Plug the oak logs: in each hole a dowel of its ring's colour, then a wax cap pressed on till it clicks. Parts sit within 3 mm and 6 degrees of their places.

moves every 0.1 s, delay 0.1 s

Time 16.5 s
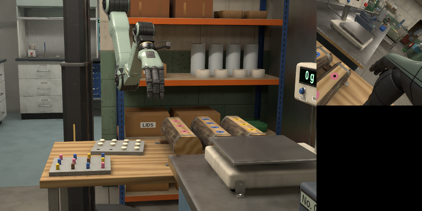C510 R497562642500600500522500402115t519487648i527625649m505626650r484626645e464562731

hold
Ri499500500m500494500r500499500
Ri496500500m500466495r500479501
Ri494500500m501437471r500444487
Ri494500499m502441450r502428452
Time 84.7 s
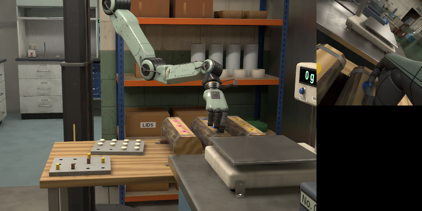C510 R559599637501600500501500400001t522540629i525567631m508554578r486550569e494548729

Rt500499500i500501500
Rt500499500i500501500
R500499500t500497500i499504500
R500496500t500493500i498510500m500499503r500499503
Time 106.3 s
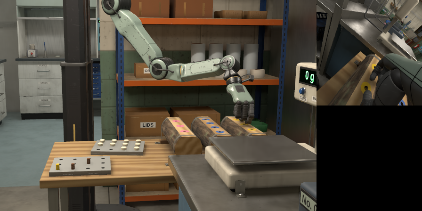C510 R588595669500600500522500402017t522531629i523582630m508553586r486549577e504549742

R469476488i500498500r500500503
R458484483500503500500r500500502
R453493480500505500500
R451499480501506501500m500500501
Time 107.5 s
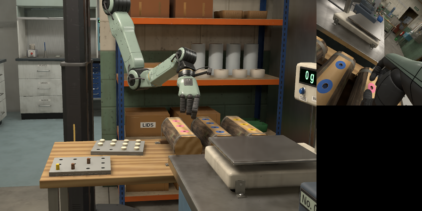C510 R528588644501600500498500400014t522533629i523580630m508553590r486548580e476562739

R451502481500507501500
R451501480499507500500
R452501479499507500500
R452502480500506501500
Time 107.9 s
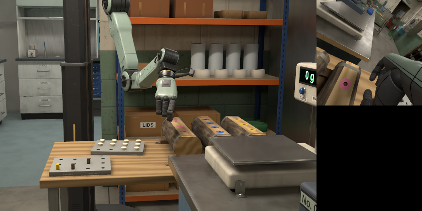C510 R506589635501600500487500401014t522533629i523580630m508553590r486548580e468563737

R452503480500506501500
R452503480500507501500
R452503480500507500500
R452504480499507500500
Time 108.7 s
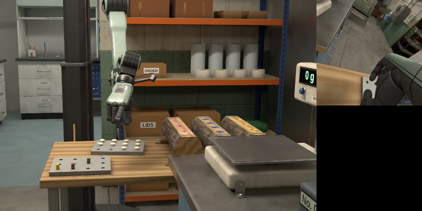C510 R463592617501600501467501406014t522533629i523580630m508553590r486548580e455561728

R452507480499506501500
R452508481500506501500
R453509481500507501500
R453510480499507501500
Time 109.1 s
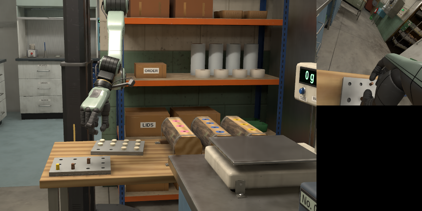C510 R441596609501600501458501409014t522533629i523580630m508553590r486548580e448558722

R453512480499507500500
R454516481499507500500
R456519482499506501500
R461524484499505501500
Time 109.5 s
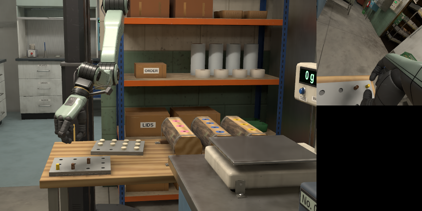C510 R421603600501600501449501414014t522533629i523580630m508553590r486548580e440552714

R467528486499504501500
R479527491
R491522496
R497512499
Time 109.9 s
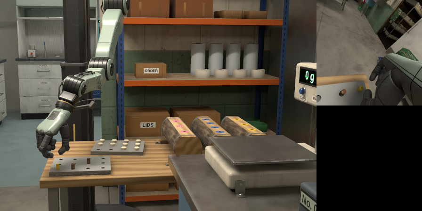C510 R410614596500600501446501416014t522533629i523580630m508553590r486548580e436546708

hold
hold
hold
R504512498t500501500i500498500
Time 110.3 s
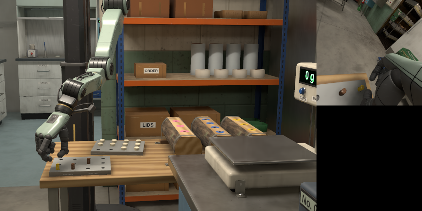C510 R410615596500600500446500416014t522533629i523580630m508553590r486548580e436546708

R506522496t500505500i501495500
R504520497
R501512499i501495500
R500506501i500495500
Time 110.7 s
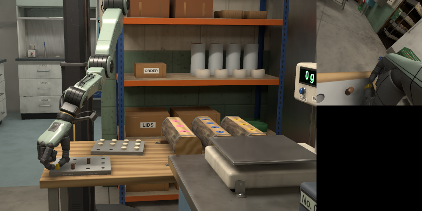C510 R412623595500600500446500416007t522537629i524575630m508553590r486548580e436543705

Ri500495500
Rt500502499i501495500
Rt500503499i501495500
Rt500504500i501495500
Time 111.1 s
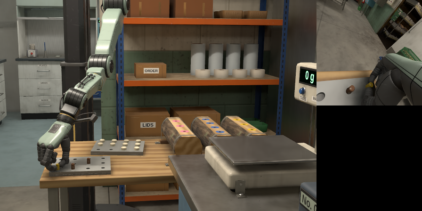C510 R412623595500600500446500416002t522539628i525569631m508553590r486548580e436543705

Rt500499500i499500500
Rt500501499i500499499m500500499r500500499
Rt500503498i500497498m500499496r500500496
R500499500
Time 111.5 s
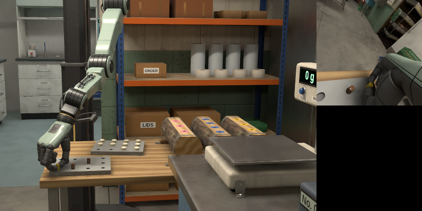C510 R412623595500600500446500416001t522540628i525568630m508553588r486548578e436543705

R500493500t501504499i501496498m500500496r500500496
R501485500m500500496r500500497
R506474502m500500496r500500497
R513466504m500500496r500501497
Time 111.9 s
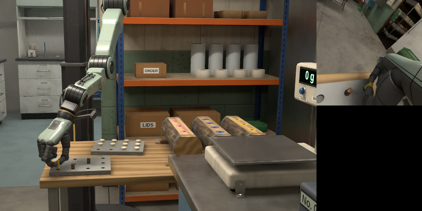C510 R413617595500600500446500416000t523541628i525567630m508552583r486548573e437546708

R525464507500498500500t500503499m500500496r500501497
R537467510501496500500
R543473513501494500500m500501498r500501498
R546478513501491500500
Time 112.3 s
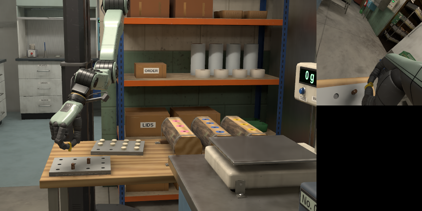C510 R427602599500600499451499413000t522541628i525567630m508553579r486550570e443552714

R548483514501489499500
R550486514501489499500
R550488514500489500500
R550489515500489500500
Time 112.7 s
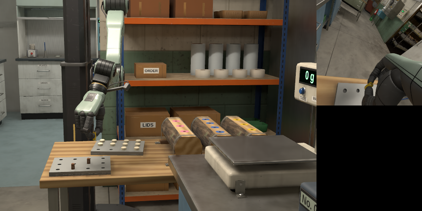C510 R448596605500600499465499406001t522541628i525567630m508553578r486550570e450556720

R551491515501489499500
R551493515501489499500
R550493514501489500500
R550494514501489500500
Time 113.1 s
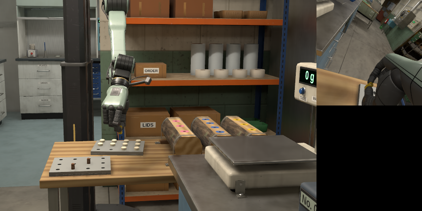C510 R471592612499600500482500402001t522541628i525567630m508553578r486550569e457558724

R550494514500489499500
R550495515500489499500
R550496515500489499500
R550496515501489499500
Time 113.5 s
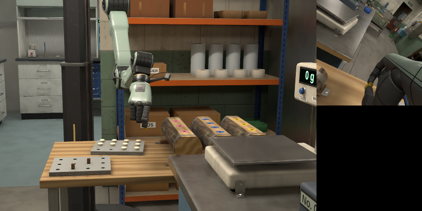C510 R493590618500600500498500400001t522541628i525567630m508553578r486550569e463559727

R550496514501489500500
R550497514500489500500
R550498515500489499500
R551498515500489499500
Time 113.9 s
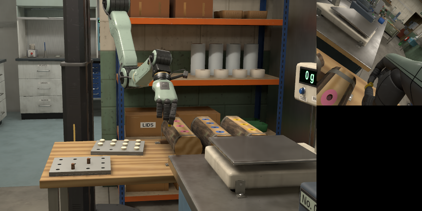C510 R515589625500600500515500401001t522541628i525567630m508553578r486550569e471558728

R550498515500490499500
R550498514500490499500
R550499514500489500500
R550499515500489500500
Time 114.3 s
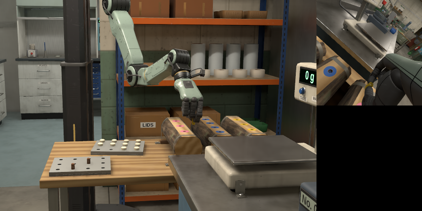C510 R538588631499600500531500405001t522541628i525567630m508553578r486550569e479555727

R550499515500489499500
R550499515500489499500
R550499515500489499500
R550499515500490499500
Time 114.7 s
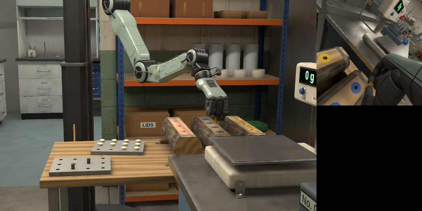C510 R560588637500600500547500412001t522541628i525567630m508553578r486550569e489550727

R550500514500491499500
R550500514500493499500
R548503514
R544507513
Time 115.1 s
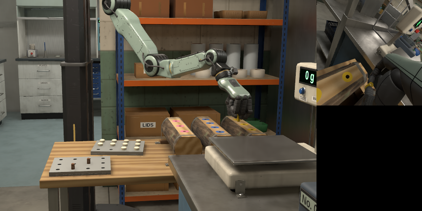C510 R583588644500600500555501417001t522541628i525567630m508553578r486550569e501541725

R531512510
R517514505
R506510502
hold
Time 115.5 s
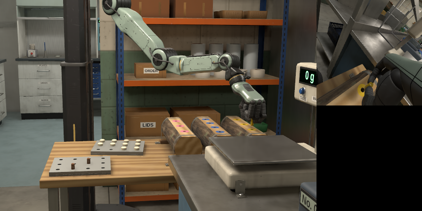C510 R592593646500600500555500417001t522541628i525567630m508553578r486550569e507536726

hold
hold
R499504500
R499508500
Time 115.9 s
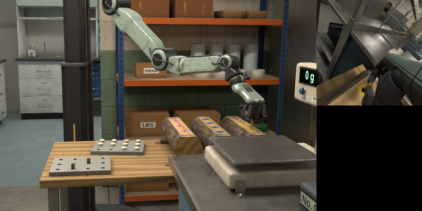C510 R592594646500600500555500417001t522541628i525567630m508553578r486550569e506537726

R499508500
R500505500
R500505500
R500506500
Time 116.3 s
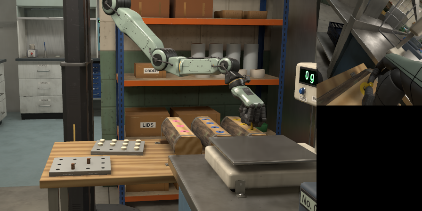C510 R592597646500600500555500416001t522541628i525567630m508553578r486550569e506537726

R500506500
R500506500
hold
hold
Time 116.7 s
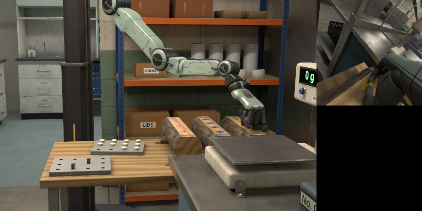C510 R592599646500600500555500416001t522541628i525567630m508553578r486550569e506537726

hold
R500500500t500502499i500498499
R500501500t500499500i500499500
Ri500501500
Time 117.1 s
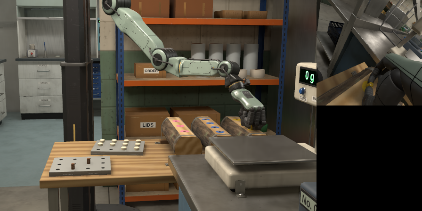C510 R592600646500600500555500416001t522540628i525567630m508553578r486550569e506537726

hold
Rt500499500i500502500
Ri500502500
R500499500t500494501i499506500m500500501r500500501
